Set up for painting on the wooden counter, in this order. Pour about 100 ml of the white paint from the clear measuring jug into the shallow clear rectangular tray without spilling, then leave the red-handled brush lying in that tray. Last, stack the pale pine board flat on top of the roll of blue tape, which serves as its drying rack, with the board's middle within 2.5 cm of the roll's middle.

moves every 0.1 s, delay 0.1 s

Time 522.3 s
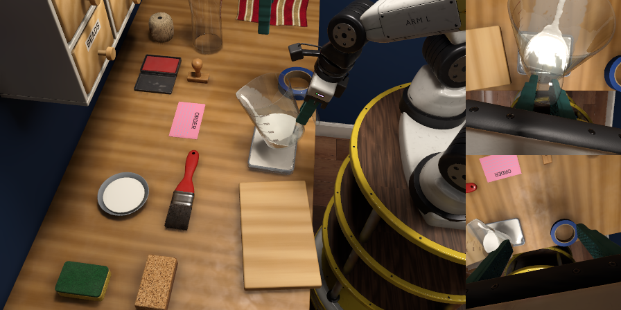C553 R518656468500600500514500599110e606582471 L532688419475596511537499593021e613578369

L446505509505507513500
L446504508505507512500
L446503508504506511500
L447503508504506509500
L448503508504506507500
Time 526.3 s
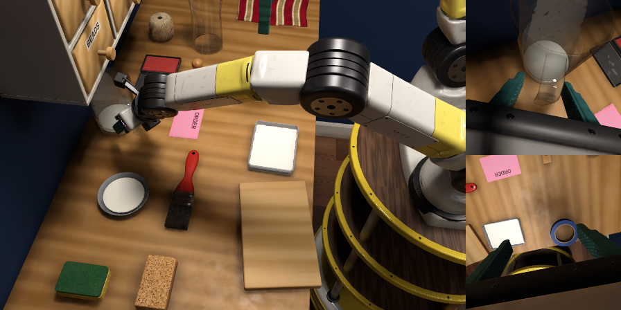C553 R518656468500600500514500599110e607582471 L433710435455578544570500571064e540622379

R503502503500503500490 L507494495
R505504507500507500500 L513488488
R507507512500511500500 L519482482
R508510515500514500500 L524480478500501500497
R509511517500516500500 L527482478497505499497
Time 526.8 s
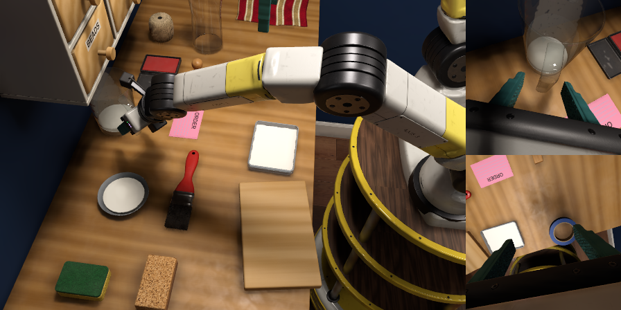C553 R520659472500600500526500596100e608582472 L438705430455578544570501571064e544616375

R509511518500517501500 L528487480493509497500
R509512519500517501500 L528493485489514496500
R510513519500517500500 L526497488487517495500
R509512518500517500500 L525500490486519494500
R509512518500517500500 L524502490485520494500
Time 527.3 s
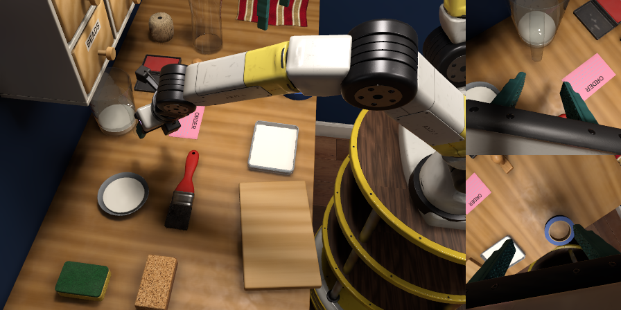C553 R525667483500600500558500581100e611581474 L454700420472588537587507549061e552607371

R510512519500518500500 L524503490484521495500
R510512519500517500500 L523503491484521495500
R509512518501517500500 L522504490484520494500
R509512518501517500500 L522505490485519495500
R510512519500517500500 L521508490486518495500
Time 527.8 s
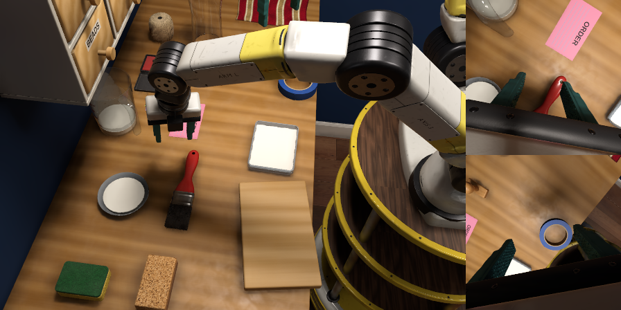C553 R529674494500600500582500558100e613581476 L466703414492598517599507510061e552607377

R510512518500517500500 L519512491487517495500
R509512518500517500500 L515521493489514496500
R509512518500517500500 L512526495492510498500
R509512518500517500500 L507525497496506499500
R510511517500517500500 L503519498
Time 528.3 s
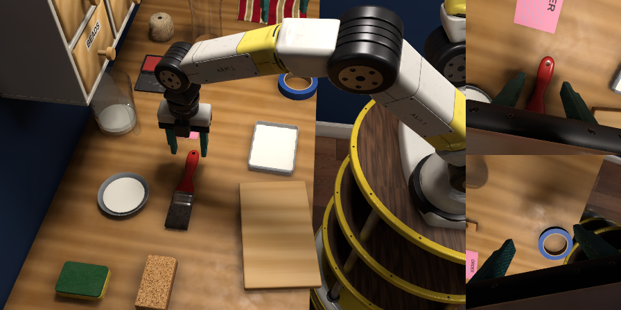C553 R534681504500600500596500528100e612582478 L473714411500600500599500486061e549610382

R509511516501516500500 L501511499
R508510515501514500500
R506507512500511501500
R505504508500508501500
R503502503500504500500
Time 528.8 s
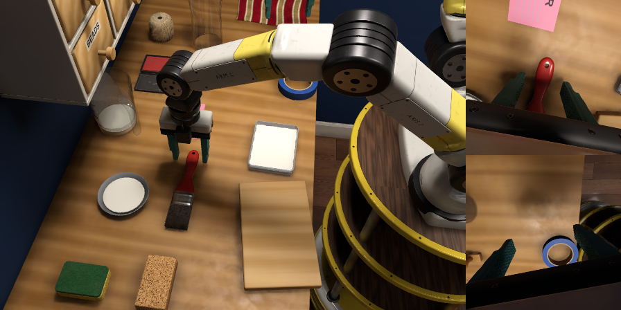C553 R537686511500600500600500504100e612582479 L473717411500600500599500486061e548611382

hold
hold
hold
hold
hold
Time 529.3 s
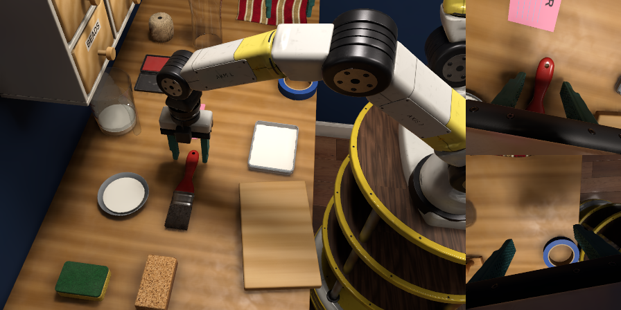C553 R537686511500600500600500503100e612582479 L473717411500600500599500486061e548611382

R502499499
R502498499
hold
hold
hold
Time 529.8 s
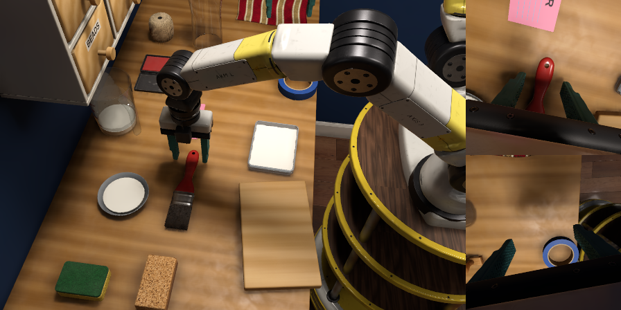C553 R538686511500600500600500503100e612582479 L473717411500600500599500486061e548611382

L501504499
L501509499
L501511499
L501511500
L501511500
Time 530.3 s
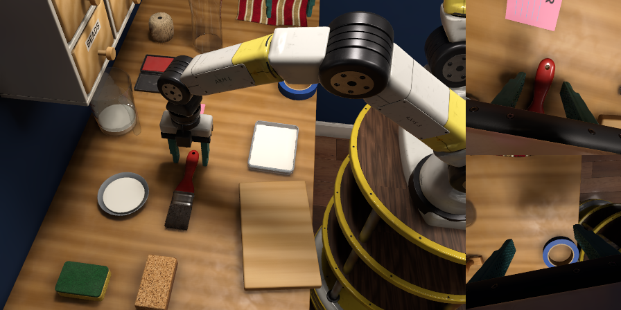C553 R538686511500600500600500503100e612582479 L473721411500600500599500486061e547613382

L501509500
L501505499
hold
hold
L501499500500501500460
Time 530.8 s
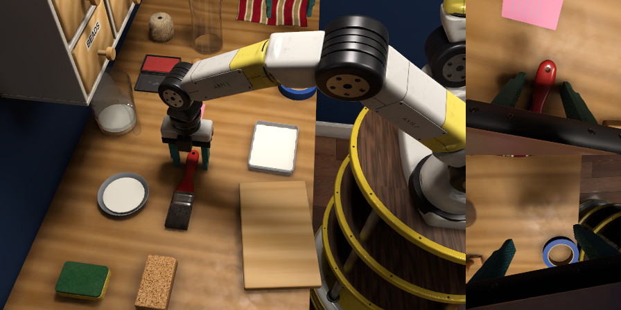C553 R538686511500600500600500503100e612582479 L473724411500600500599500486061e546614382

L501499500500501500460
L501499500500500500460
hold
hold
L501499499500500500460
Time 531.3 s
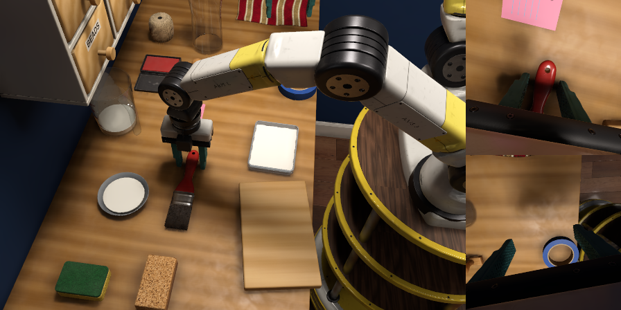C553 R538686511500600500600500503100e612582479 L473724411500600500599500486037e546614382

L501499499500500500470
hold
hold
hold
hold
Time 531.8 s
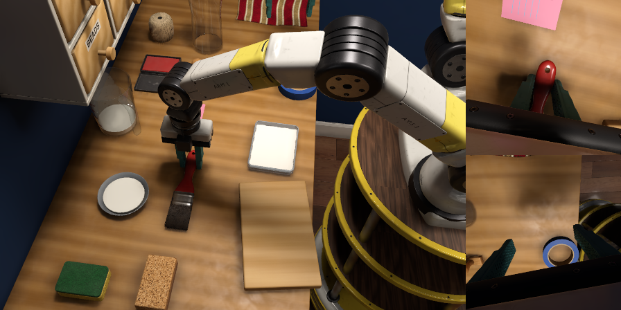C553 R538686511500600500600500503100e612582479 L473724411500600500599500486030e546614382

hold
L502490500
L502479501
L505469504500499500500
L510465508500497500500
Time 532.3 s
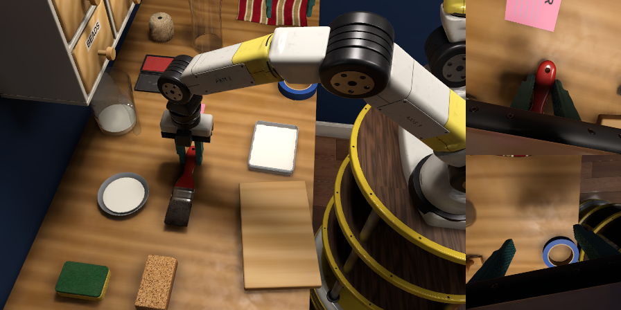C553 R538686511500600500600500503100e612582479 L474716412500600501599500486030e548611382

L520470518499493500500
L530480527499490500500
L536488533500489500500
L537491535501488500500
L538494535503488500500
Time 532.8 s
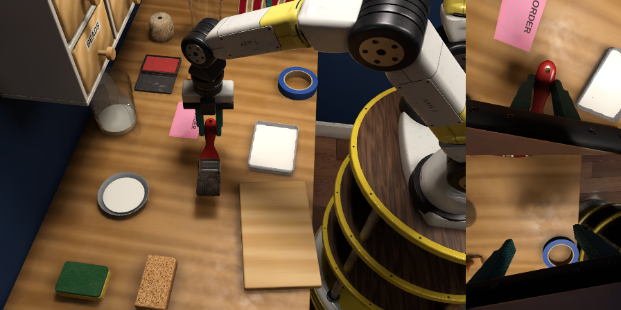C553 R538686511500600500600500503100e612582479 L489706427499600501600501504030e560600388

L537496535504488500500
L537498536505487501500
L537500536506487501500
L535503534507489501500
L530505530506490501500
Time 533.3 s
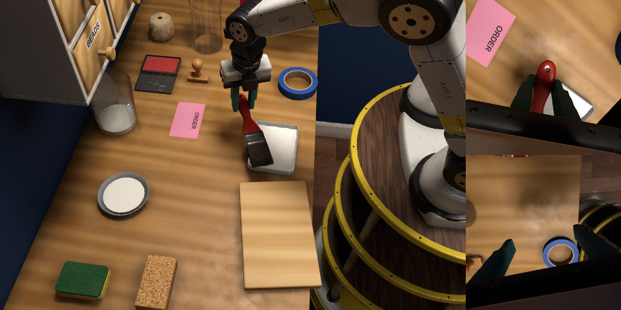C553 R538686511500600500600500503100e612582479 L509706447496599510596501528030e570593392

L519509519504494501500
L509512508502497500500
L503509501
hold
hold
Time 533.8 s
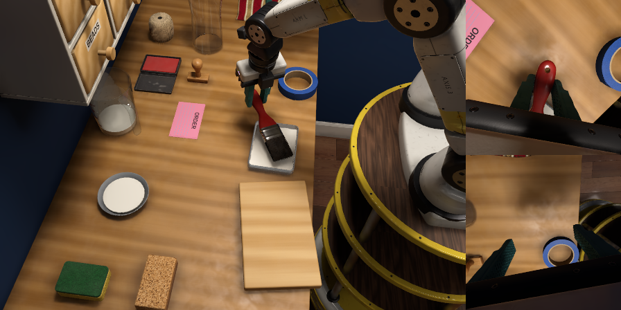C553 R537686511500600500600500503100e612582479 L514711452495599514594500534030e571593394

hold
hold
hold
L501500498
hold
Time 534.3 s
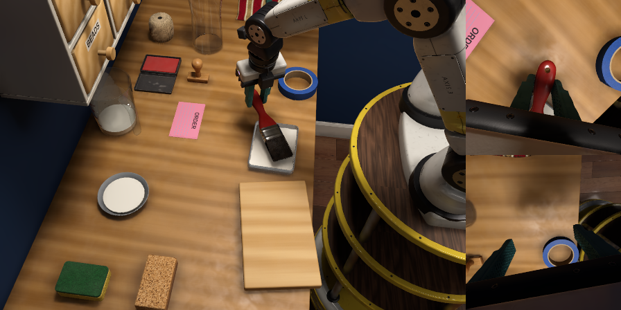C553 R538686511500600500600500503100e612582479 L514711452495599514594500534030e571593394

hold
hold
L500503499
L500507499
L500510499
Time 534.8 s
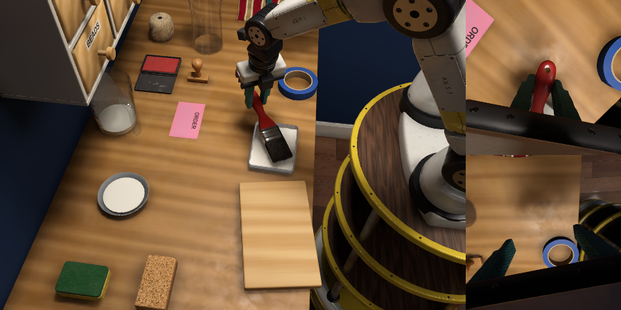C553 R538686511500600500600500503100e612582479 L514712452495599514594500534030e570593395

L501510499
L501509499
L500507499
L500504500
hold
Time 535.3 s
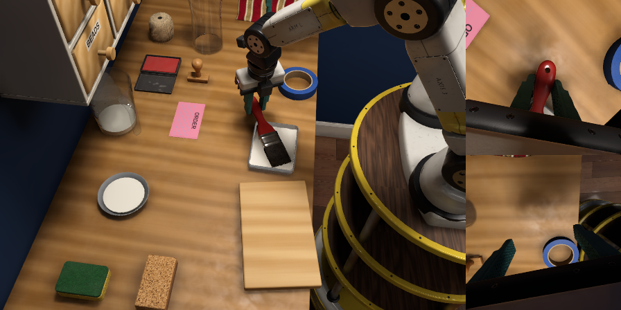C553 R538686511500600500600500503100e612582479 L513717452495599514594500534030e568595396

hold
hold
hold
hold
hold
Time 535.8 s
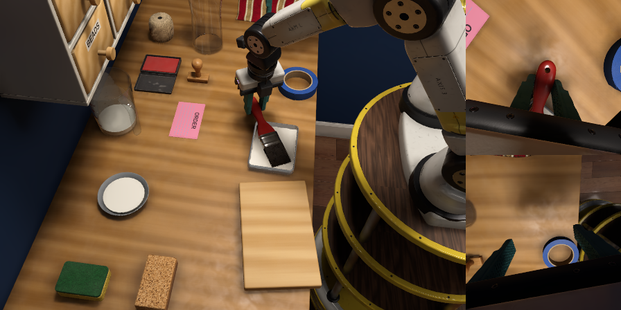C553 R538686511500600500600500503100e612582479 L513717452495599514594500534030e568595396

L501499499500500500524
hold
hold
hold
hold
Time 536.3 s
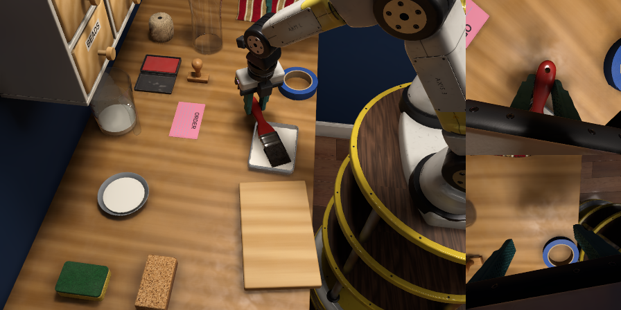C553 R538686511500600500600500503100e612582479 L513717452495599514594500534042e568595396

hold
L501500499
hold
hold
hold
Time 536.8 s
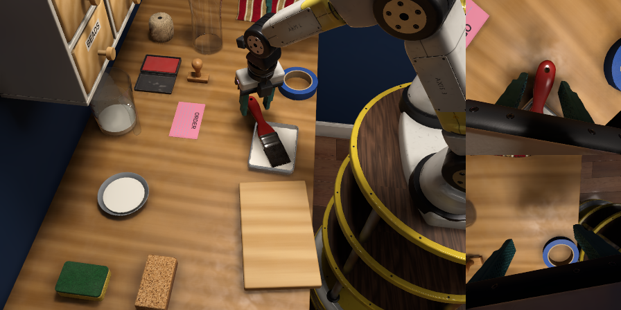C553 R538686511500600500600500503100e612582479 L513717452495599514594500534054e568595396

R500501493500500500510 L501489499
R499502486 L501478498500500500540
R499502479 L501469494500497500540
R498502474 L502468487500492500540
R498504469 L503478475500485499540
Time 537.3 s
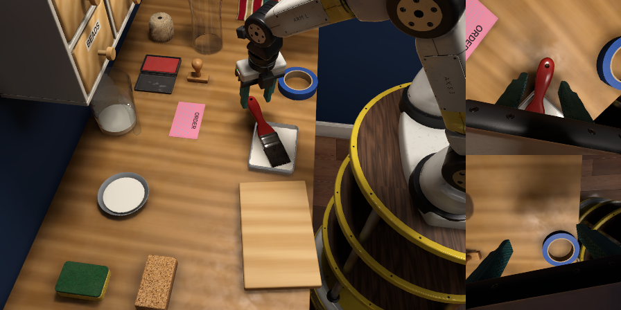C553 R537687503500600500600500504110e613582477 L514706449494599513592500539054e574591392

R497505466 L504491465501479498540
R496506463 L503498460501475498539
R496505463 L504500458500473498500
R497505463 L504500457500472498500
R497505463 L504499456500473498500
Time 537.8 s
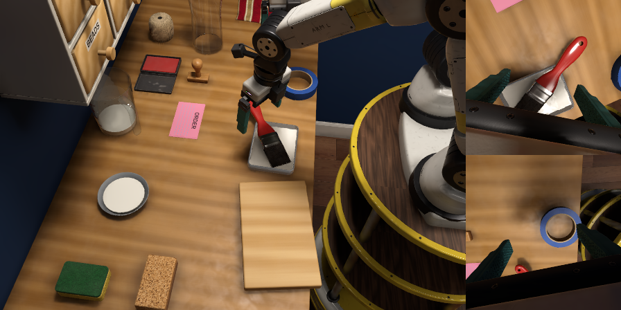C553 R534690484500600500600500503110e612581474 L515704428492599511564496577109e583585384

R497506463 L504499456500473498500
R496505463 L504500457500473498500
R496505463 L505500457500473498500
R497506463 L505499457500473498500
R497506463 L504499457500473498500
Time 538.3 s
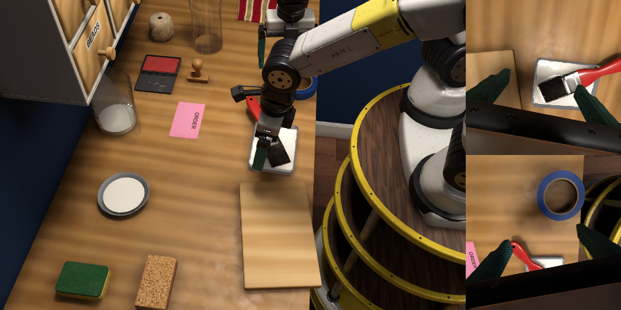C553 R532694464500600500600500503110e608581470 L517703404491599508518494598109e590583377

R497505463 L504500457500473498500
R496505464 L505499457500473498500
R496505464 L505499457500473498500
R496505464 L505500457500473498500
R497506463 L505500457500473498500
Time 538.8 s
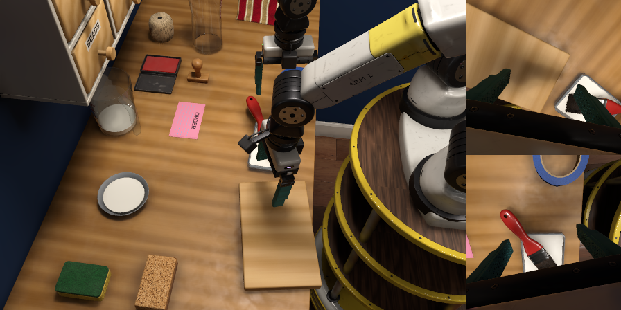C553 R529697444500600500600500503110e602583464 L519704381492600504466493594109e594582371

R497505463 L505499457500473498500
R497505464 L505499457500473498500
R497506464 L505500458500473498500
R496506464 L505500458500473498500
R496505464 L505499458500473498500
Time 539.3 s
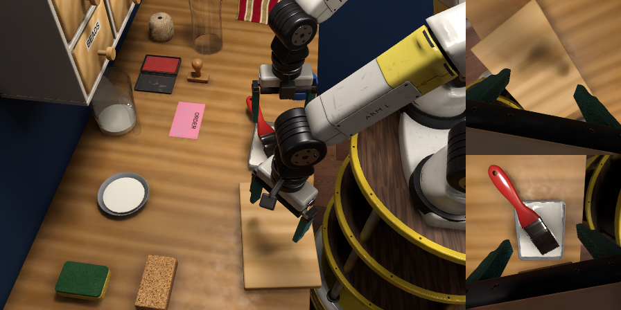C553 R527700423500600500600500503110e595585455 L521704357495600502424495564109e594582368

R497505464 L505499458500473498500
R497507466 L505499458500473498500
R497510468 L505500458500473498500
R498515473 L505502461499474498500
R499519479 L505506465499477498500e480507500
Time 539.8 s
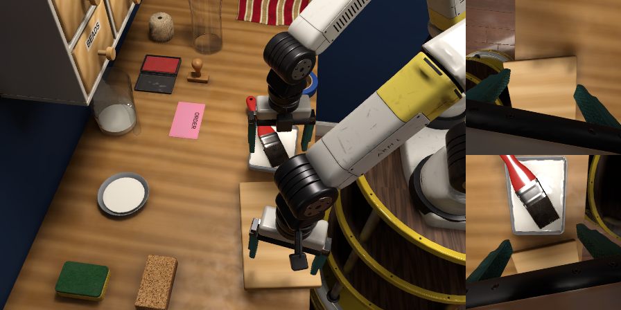C553 R525706405500600500600500503110e587590445 L523704334498600500402498518109e589584365

R500522486 L504515473500482499500
R501522492 L503525482500487499500
R501517497 L502526491500493499500
R501511499 L501520499
R501505500 L501510501499500501500
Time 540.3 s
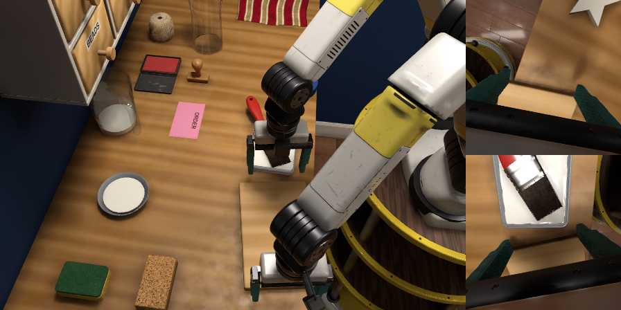C553 R524716401500600500600500503110e582594440 L524716325500600501400501497109e578589364

hold
hold
L502499501500500500500
hold
R501499502 L501499502
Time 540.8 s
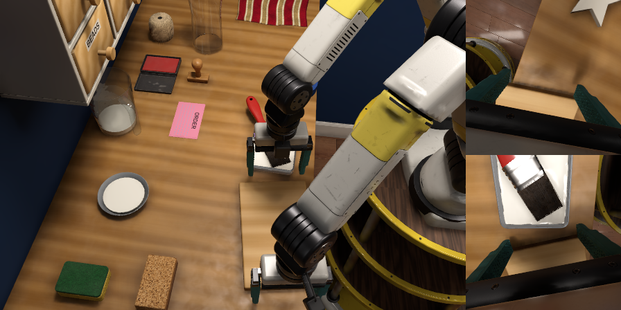C553 R524716400500600500600500503110e582594439 L525716325500600500400500497109e578589364

L502499503
R501499502
hold
hold
R502506501 L500505501
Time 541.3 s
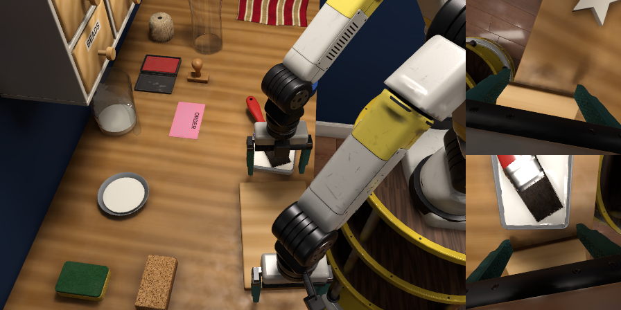C553 R524716401500600500600500503110e582594440 L525716325500600500400500497109e578589364

R502512500 L500511500
R501514500500501500500 L500514501
R501513499 L501512503
R502509498 L501508505
R502505497 L501504507
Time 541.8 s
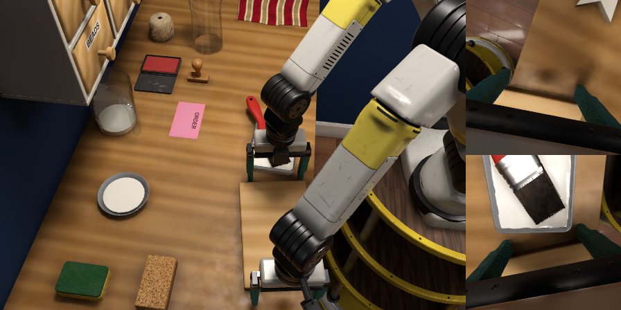C553 R524723400500600500600500503110e579596437 L524723326500600500400500497109e574592363

R501501497 L501501508
R501499496 L501500508
R501499496 L501499506
R501499494 L501499507
L501499508
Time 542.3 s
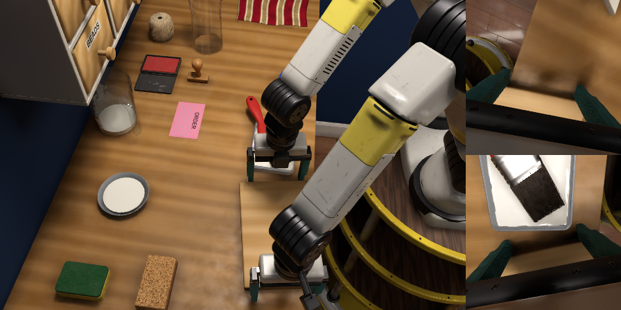C553 R525724399500600501600500503110e579597436 L524723328500600499400500497109e574591365

hold
hold
R501490494 L501490508
R501480494 L501480508
R501469493 L501471507
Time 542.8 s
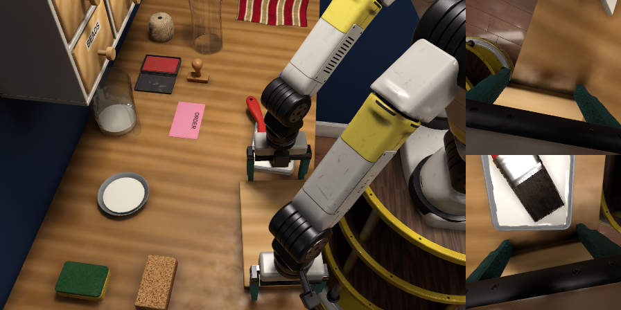C553 R525720399500600501600500503110e580595437 L524720328500600499400500497109e577590365

R501464494 L502466508
R502462502 L503464516
R504466512 L504467526
R507477525 L507479539
R510489536 L509491550
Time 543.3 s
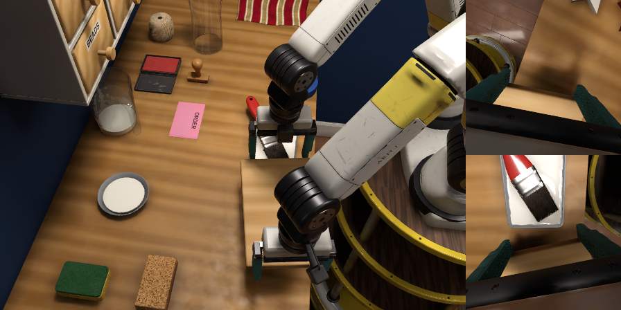C553 R526704407500600501600500503110e589588445 L526704336500600499400500497109e590583367

R510495542 L510497556
R511497543 L510498557
R511498543499500500500 L511498557
R511498543 L511498557
R511498543 L511498557
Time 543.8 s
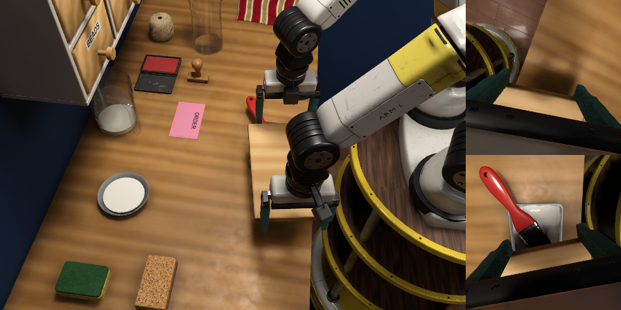C553 R531704433500600501600500503110e598584458 L531704362500600498400500497109e600580370

R510498543 L510498557
R510498543 L510498557
R510498543 L511499557
R511498543 L510498557
R511498543 L510498557
